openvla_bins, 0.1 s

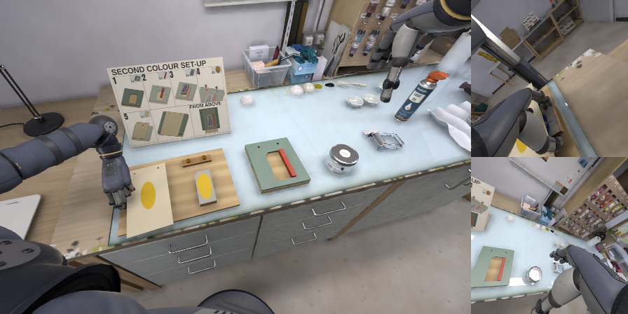R 272 -148 377, 0 64 77, 26 -75 61, 96, tips 15 -12 123, 21 106 124, 4 106 125, -13 107 122, -28 104 102. L -367 123 659, 0 64 77, -24 -75 62, 65, tips 15 -7 124, 24 -87 126, 7 -87 125, -10 -41 66, -21 -39 59. Base. Camera 619, 0 -64 -77

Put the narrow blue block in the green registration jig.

128 128 128 128 128 128 255 128 128 128 128 128 128 128 128 128 128 128 128 128 128 128 129 128 129 128 128 128 172 128 128 128 128 128 128 128 128 128 128 128 128 128 128 128 128 128 128
